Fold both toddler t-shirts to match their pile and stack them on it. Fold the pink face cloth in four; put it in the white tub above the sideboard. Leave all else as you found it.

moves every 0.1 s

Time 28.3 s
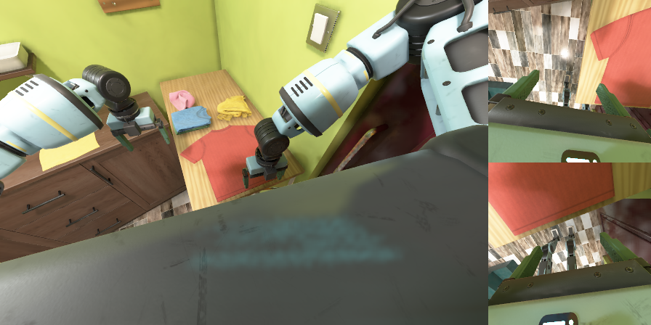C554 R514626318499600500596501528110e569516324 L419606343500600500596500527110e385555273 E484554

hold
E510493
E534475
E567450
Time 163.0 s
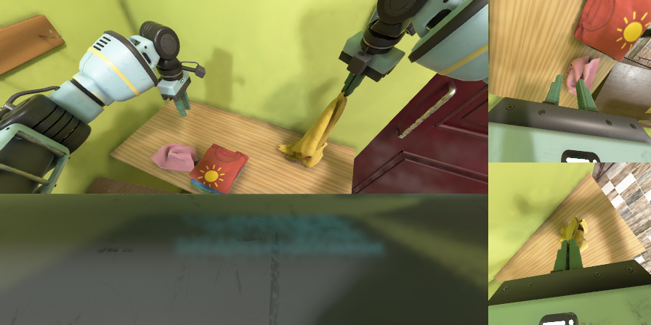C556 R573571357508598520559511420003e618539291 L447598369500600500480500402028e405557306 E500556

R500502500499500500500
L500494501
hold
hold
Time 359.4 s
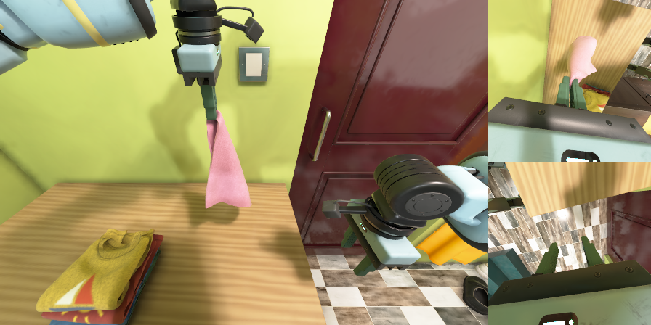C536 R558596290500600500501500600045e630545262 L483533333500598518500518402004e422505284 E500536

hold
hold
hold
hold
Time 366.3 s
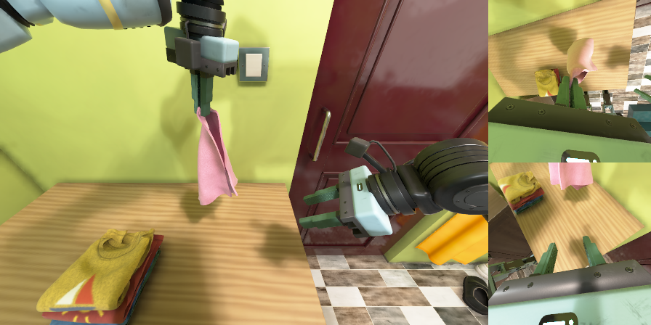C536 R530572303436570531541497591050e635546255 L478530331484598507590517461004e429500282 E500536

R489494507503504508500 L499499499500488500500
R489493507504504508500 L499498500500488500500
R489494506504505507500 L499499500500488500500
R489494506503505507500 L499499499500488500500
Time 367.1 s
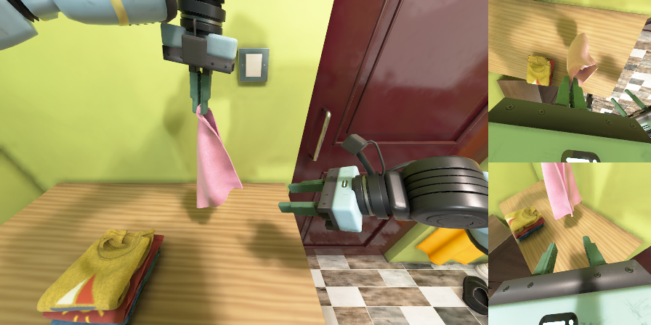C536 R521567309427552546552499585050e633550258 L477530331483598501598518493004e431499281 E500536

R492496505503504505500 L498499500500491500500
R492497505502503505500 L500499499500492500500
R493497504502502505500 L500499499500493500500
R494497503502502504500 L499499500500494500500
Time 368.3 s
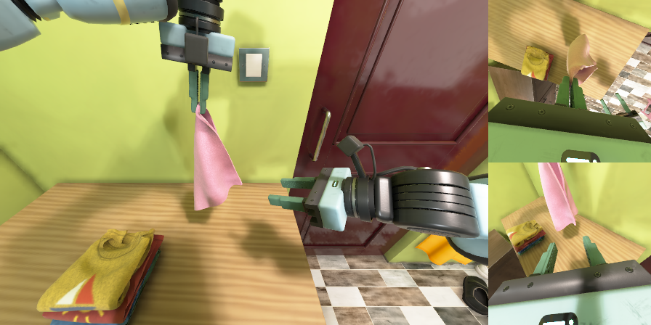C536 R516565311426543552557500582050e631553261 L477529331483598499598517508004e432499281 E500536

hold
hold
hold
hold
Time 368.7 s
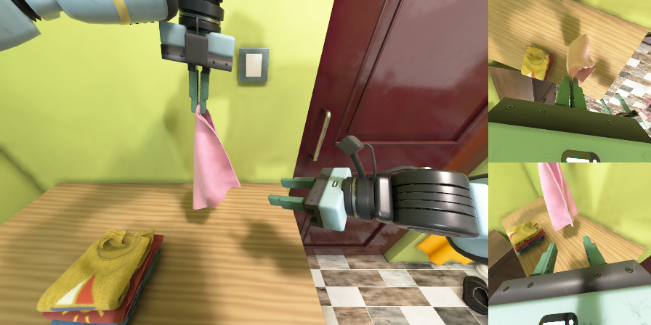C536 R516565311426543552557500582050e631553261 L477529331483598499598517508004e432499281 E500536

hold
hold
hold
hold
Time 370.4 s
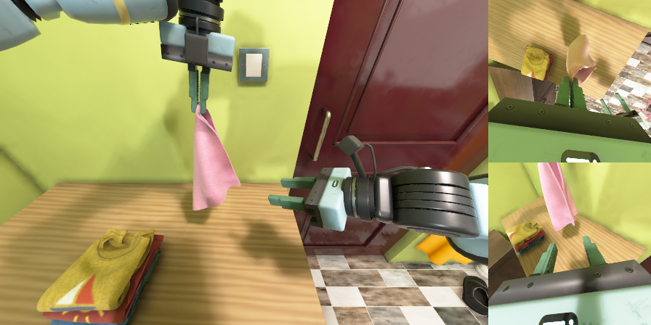C536 R516565311426543552557500582050e631553261 L477529331483598499598517508004e432499281 E500536

hold
hold
hold
hold
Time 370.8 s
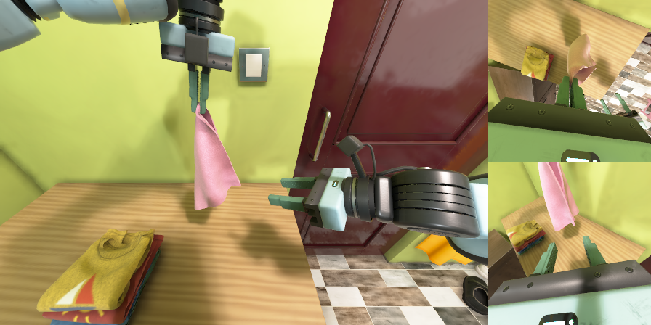C536 R516565311426543552557500582050e631553261 L477529331483598499598517508004e432499281 E500536

hold
hold
hold
hold
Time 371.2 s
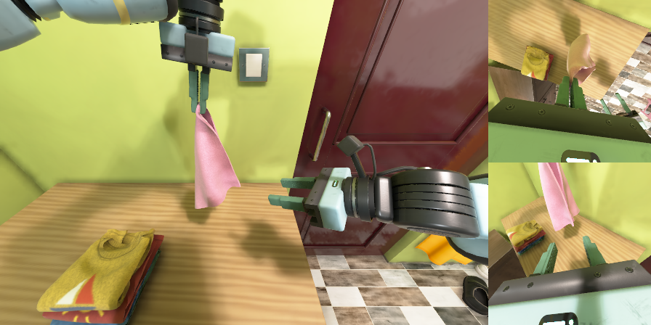C536 R516565311426543552557500582050e631553261 L477529331483598499598517508004e432499281 E500536

hold
hold
hold
hold
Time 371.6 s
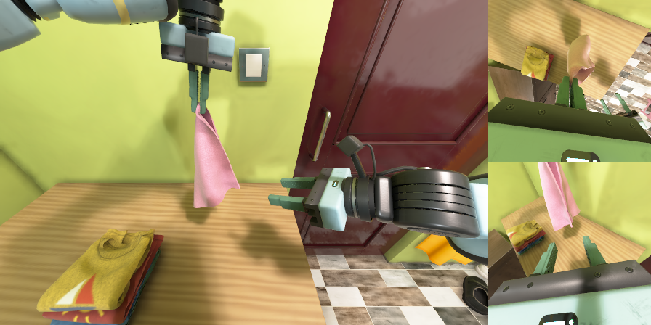C536 R516565311426543552557500582050e631553261 L477529331483598499598517508004e432499281 E500536

hold
R506500498499499498500 L504501497
R512501497498498496500 L507502493
R516501497497497495500 L510502491
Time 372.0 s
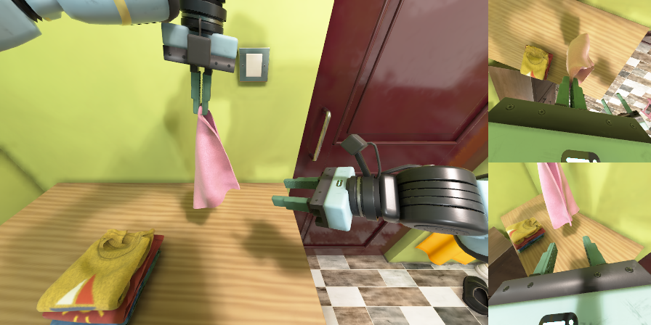C536 R519565310426545550556500583050e633551259 L478530329483598499598517508004e432499281 E500536

R518501497497497494500 L511502491
R519502497497496493500 L512502491
R520503497496496493500 L512503490e504496497
R521503497496496492500 L513503488
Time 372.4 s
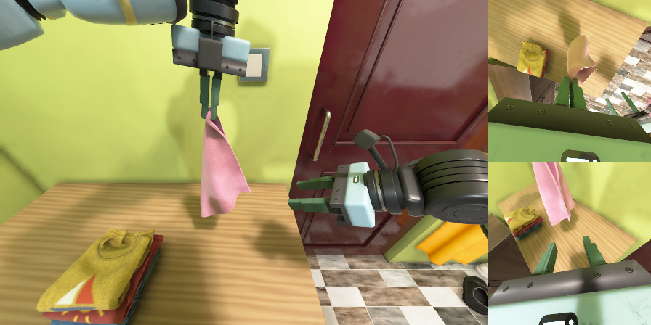C536 R527566309429555544552499586050e636548253 L483531325483598499598517508004e434498281 E500536

R521503497496495492500 L514503488
R522504498495495491500e505494491 L515503487
R523505499495495491500e502492493 L516504487
R523505498495495491500e502495494 L516504487
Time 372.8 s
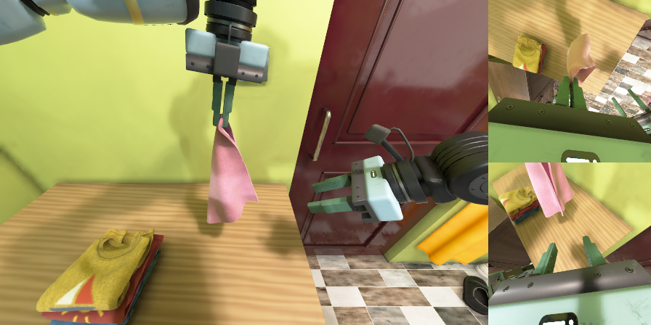C536 R537568308434566535545498589050e638546249 L489532320483598499598518508004e436497280 E500536

R523506498495495490500 L517504486
R523507499494495490500 L517506485
R523506500495494490500 L517504486
R523507500495494489500 L517505486
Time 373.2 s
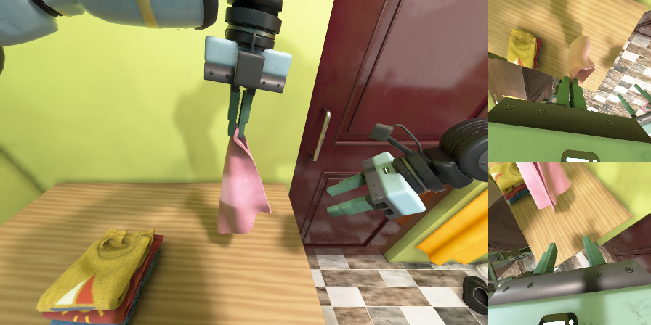C536 R547570308442578524537499593050e638545248 L497534313483598499598517508004e439496279 E500536

R522507501496494488500 L518505485
R521508502497494488500 L518506485e510497496
R521509504497494488500 L518506485
R521510506497494488500 L517506485
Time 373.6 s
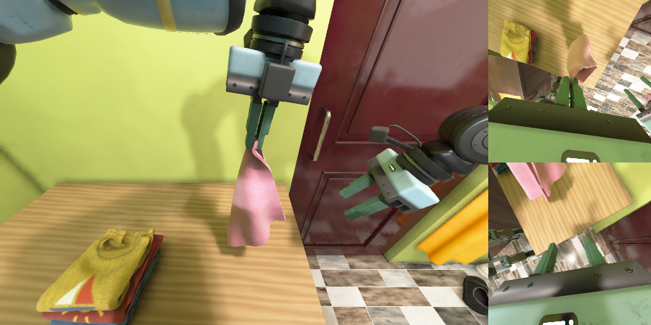C536 R556574308454588515529499596050e637544250 L504537307483598498598518508004e444495278 E500536

R520511507498494488500 L517506485
R519512509498494489500 L516506486
R518512510498494489500 L516506487
R518513511498494489500e494495510 L516506487
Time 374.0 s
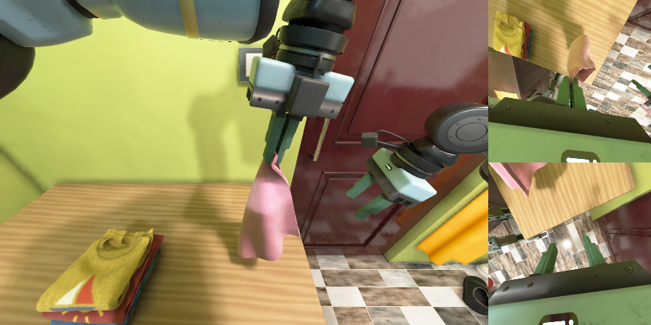C536 R564579312468595508519498598050e635544254 L511539301483598499598517508004e448496278 E500536

R517513512498494489500e493497512 L516506487
R516512513499494490500e492499513 L515506487
R514513512499495490500e493500511 L514506488
R513510513499495491500 L513504489
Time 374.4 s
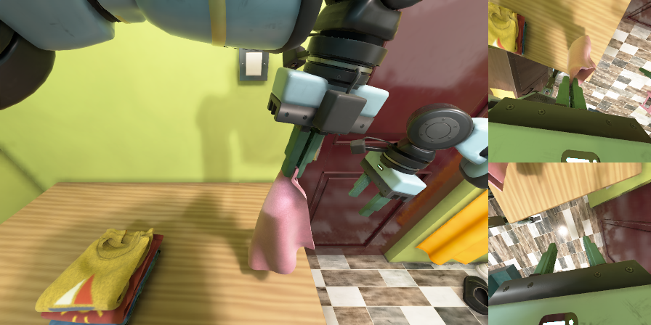C536 R571584317483598504510498599050e632544259 L518542295483598498598517508004e453496277 E500536

R511512512498495491500 L512506490
R511513511498496492500 L511507491
R510510512499496493500 L510504491
R509509510500496493500 L509504491
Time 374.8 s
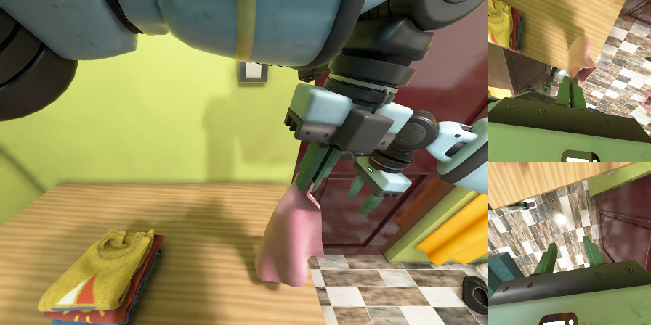C536 R576590323494600500503500600050e629545264 L523545291483598498598517508004e457497276 E500536

R507508509500497494500 L508505493
R504505505 L502509500
L495513507
R500500500500500499500 L491515510e491504505
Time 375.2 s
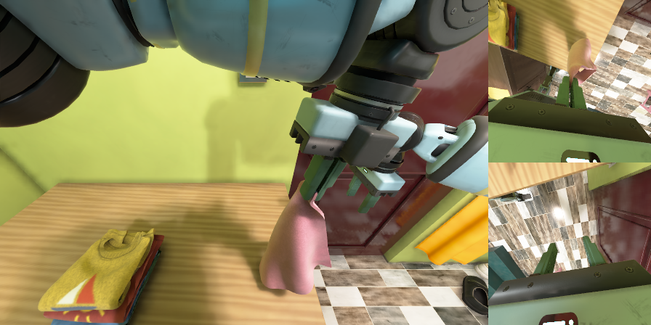C536 R578592325499600500501500600050e628545266 L524549291483598498598517508004e457498277 E500536

L490515511e490503504
L489513512501500499500
L488512513
L486510515500500498500
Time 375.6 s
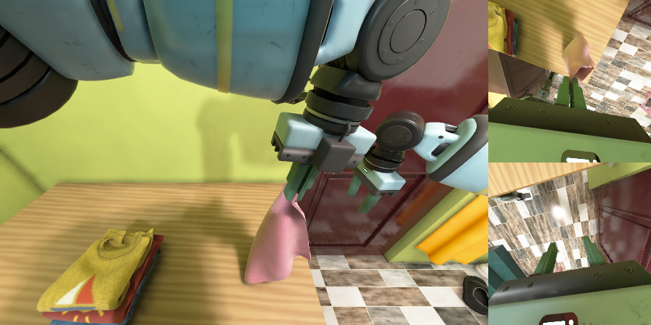C536 R578592325500600500500500600050e628545266 L519554296484599499598516508004e453499280 E500536

L485509516500499497500
L483508517500499497500
L483508518500500497500
L483509518500500497500
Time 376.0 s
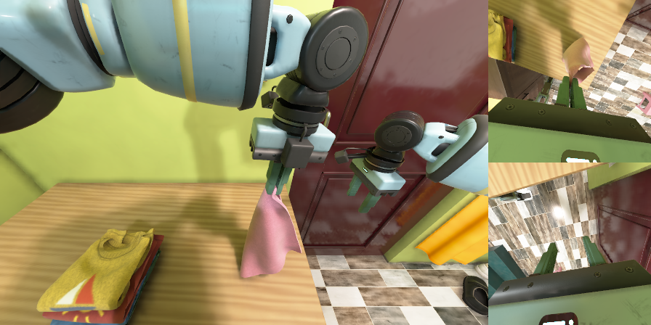C536 R578592325500600500501500600050e628545266 L512558303488599499599512508004e444502283 E500536

L482510518501500497500
L482512518501500496500
L482514518500500496500e480507505
L482517518500500496500
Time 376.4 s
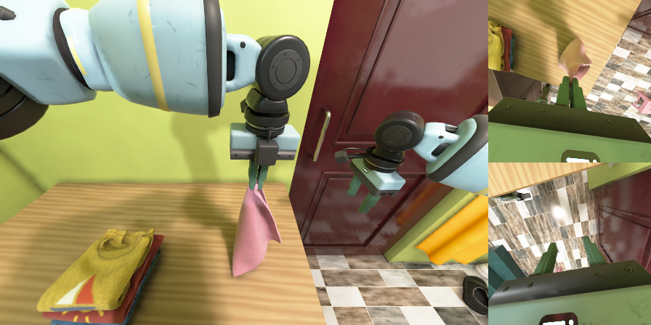C536 R578592325500600500501500600050e628545266 L505563311494600499599506508004e435506286 E500536

L484516516501500497500
L490510510501500498500
L497503503
hold
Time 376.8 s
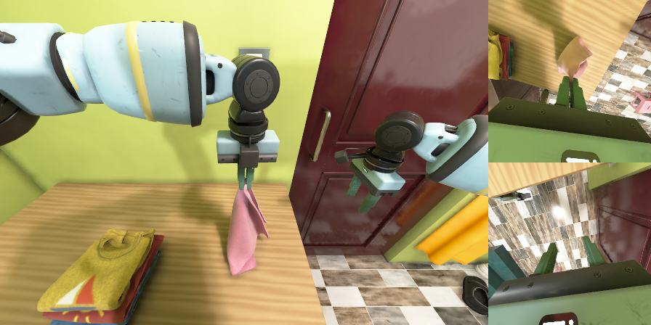C536 R578592325500600500501500600050e628545266 L500568316497600500600503508004e430508287 E500536

hold
hold
E500501
E500514
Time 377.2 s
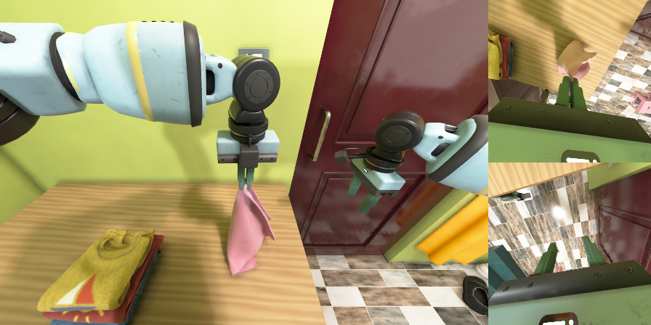C536 R578592325500600500501500600050e628545266 L500568316497600500600503508004e430508287 E500536

E500534
E500549
E500545
hold
